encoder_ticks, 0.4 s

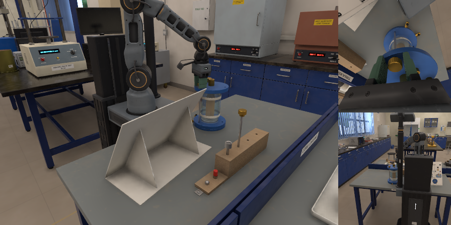R joints -50 -6 134 0 53 164, 247 222 1055, 0 0 -100, -91 41 0, 36. Torso joints 539. Base. Camera 875 -552 1334, -68 62 -39, 68 74 -3
1479,1974,3570,2047,2650,3918,36,539,0,0,2048

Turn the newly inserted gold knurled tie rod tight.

1478,1974,3570,2045,2649,3592,36,539,0,0,2048
